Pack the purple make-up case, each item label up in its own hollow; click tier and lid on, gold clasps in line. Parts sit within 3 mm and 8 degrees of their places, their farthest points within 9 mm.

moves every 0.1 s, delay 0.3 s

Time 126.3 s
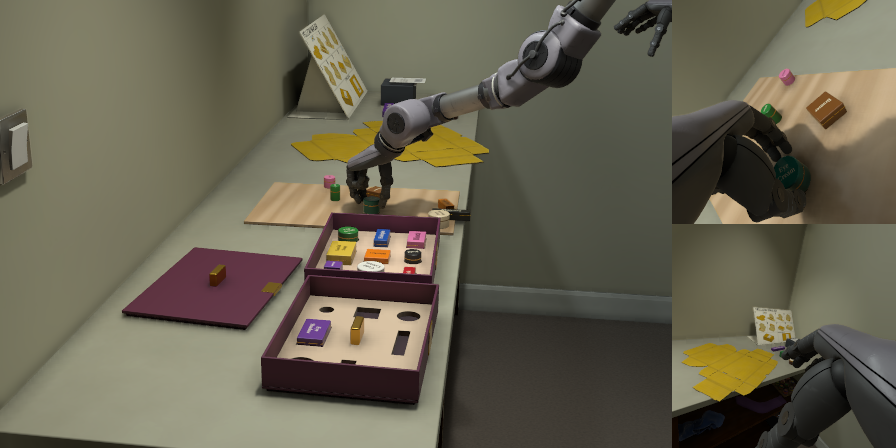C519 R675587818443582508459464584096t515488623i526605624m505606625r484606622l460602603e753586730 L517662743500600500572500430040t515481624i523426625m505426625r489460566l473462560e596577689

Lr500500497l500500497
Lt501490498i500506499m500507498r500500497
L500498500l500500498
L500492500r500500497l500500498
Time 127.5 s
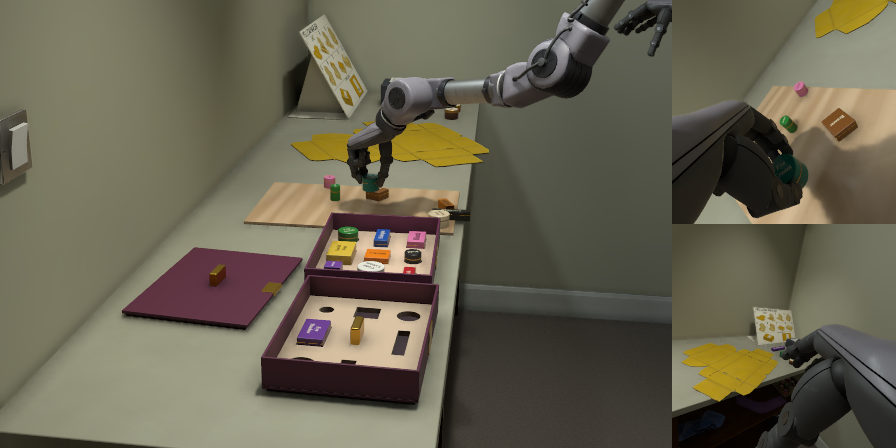C519 R675587818443582508459464584096t515488623i526605624m505606625r484606622l460602603e753586730 L517648739499600500575500434030t515475624i523430625m505430625r488459557l473461553e599580677

L504501443500481500500
L504501443500481500500
L504500445500482500500
L504500444500481500500
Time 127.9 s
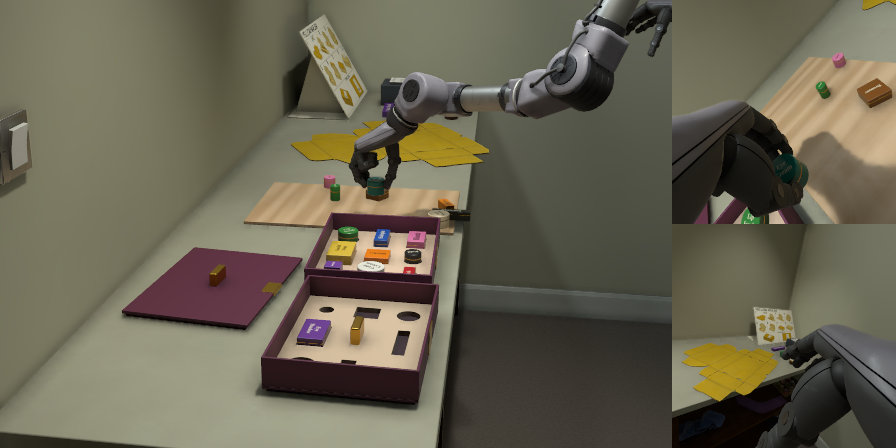C519 R675587818443582507459464584096t515488623i526605624m505606625r484606622l460602603e753586730 L519644717500600500589500455029t516475624i523430625m505430625r488458556l472460551e602579655

L504501443500481500500
L504501445500482500500
L504500445499482500500
L505500443499481500500
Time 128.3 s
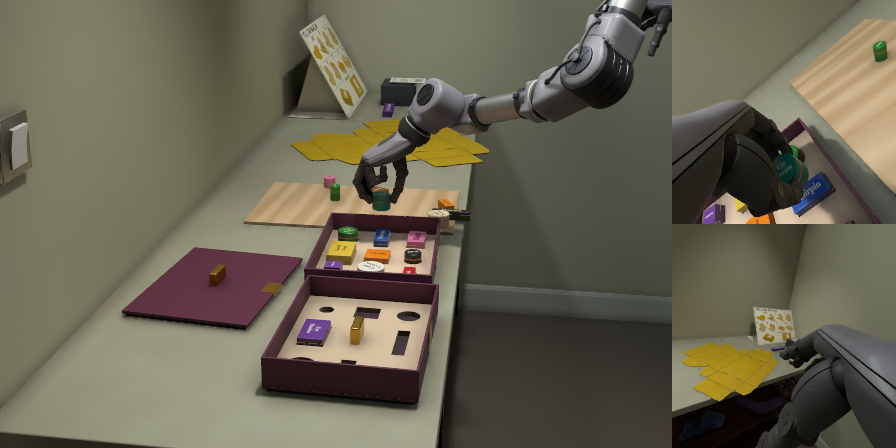C519 R675587818443582507459464584096t515488623i526605624m505606625r484606622l460602603e753586730 L520645692500600500598500482029t516475624i523430625m505430625r488458556l472460551e604573635

L505500443500481500500
L504500444500481500500
L504500444499481500500
L504500445499481500500t500489497r500499499l500499499
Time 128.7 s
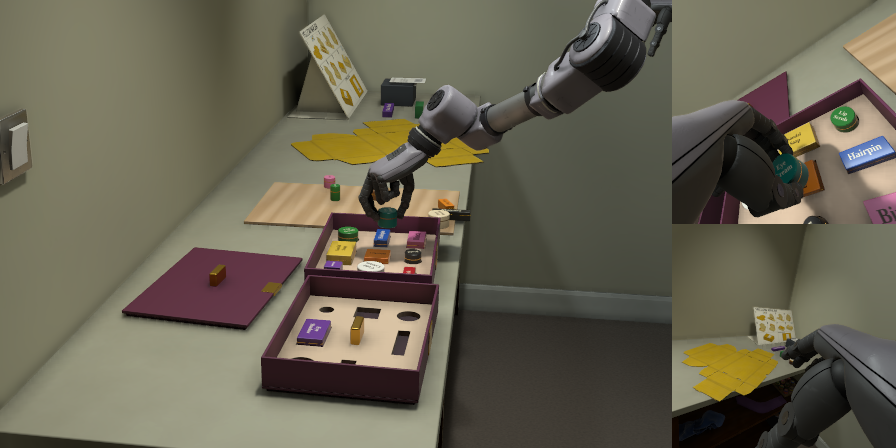C519 R675587818443582507459464584096t515488623i526605624m505606625r484606622l460602603e753586730 L522645668500600500600500509029t516475624i523430625m505430625r488458556l472460551e603562621

L504500445500481500500
L504500445500481500500
L504500444500481500500
L504500445500482500500
